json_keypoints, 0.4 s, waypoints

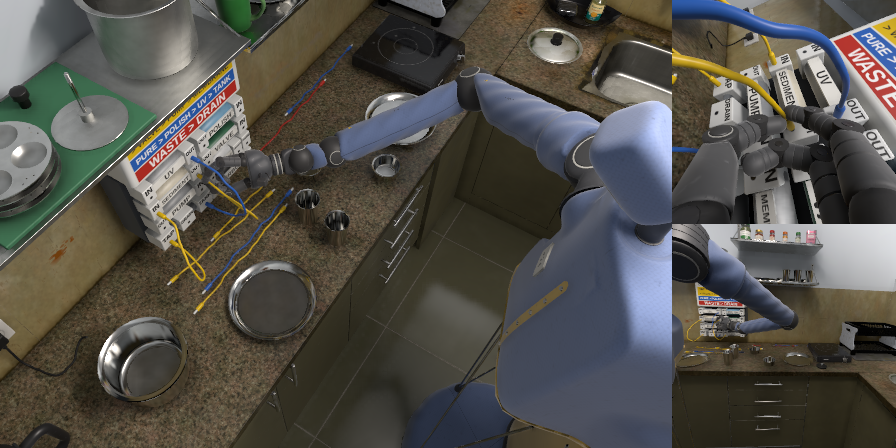R 988 -228 259, 83 55 0, 22 -32 92, 0, tips 0 -8 168, 15 8 172, -15 -25 119. Base. Camera 367 595 1502, 16 -53 -83, -95 -30 0
{"arm": {"points": [887.9, -294.4, 259.0, 985.7, -224.8, 249.6, 990.0, -231.3, 268.1], "thumb": [0.0, -8.5, 168.0], "index": [15.2, 8.4, 172.3], "middle": [-15.2, -25.3, 118.6]}, "base": [0.0, 0.0, 0.000]}

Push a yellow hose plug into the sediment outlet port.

{"arm": {"points": [887.2, -297.1, 258.5, 986.3, -229.3, 248.7, 990.5, -235.8, 267.2], "thumb": [0.0, 17.5, 153.0], "index": [15.2, -9.8, 164.4], "middle": [-15.2, -25.4, 118.4]}, "base": [0.6, -0.2, 0.000]}
